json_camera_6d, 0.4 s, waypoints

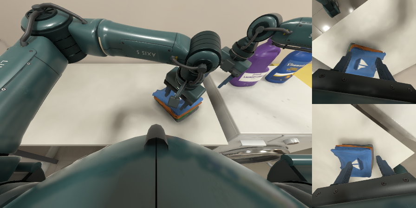R 258 -109 466, -21 50 84, 69 68 -24, 67. L 72 -14 395, -10 41 91, -70 -67 22, 66. Base. Head 0 52. Camera 1305, 0 -62 -79
{"right": {"position": [0.258, -0.109, 0.466], "rotation": [0.693, -0.531, 0.487, 0.690, 0.684, -0.236], "gripper": 0.067}, "left": {"position": [0.072, -0.014, 0.395], "rotation": [-0.703, 0.617, -0.352, -0.704, -0.674, 0.224], "gripper": 0.066}, "base": [0.000, 0.000, 0.000], "head": [0.001, 0.907]}

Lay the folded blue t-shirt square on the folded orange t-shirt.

{"right": {"position": [0.257, -0.108, 0.440], "rotation": [0.525, -0.681, 0.511, 0.839, 0.517, -0.172], "gripper": 0.078}, "left": {"position": [0.022, -0.030, 0.385], "rotation": [-0.492, 0.753, -0.436, -0.864, -0.484, 0.138], "gripper": 0.078}, "base": [0.000, 0.000, 0.000], "head": [0.002, 0.905]}
